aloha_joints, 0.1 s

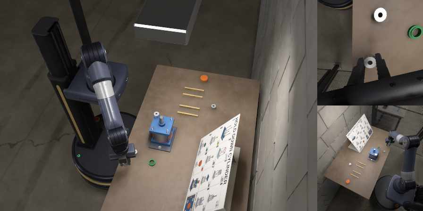R joints 56 50 71 0 58 11, 360 -441 68, 0 -1 -100, 92 40 0, 25. Torso joints 532. Base. Camera 755 -1036 1345, -21 58 -78, 96 27 -5
[0.973, 0.875, 1.247, 0.000, 1.012, 0.191, 0.22, 0.532, 0.000, 0.000, 0.000]

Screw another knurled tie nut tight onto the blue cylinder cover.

[0.939, 0.803, 1.257, -0.003, 1.083, 0.078, 0.11, 0.532, 0.000, 0.000, 0.000]
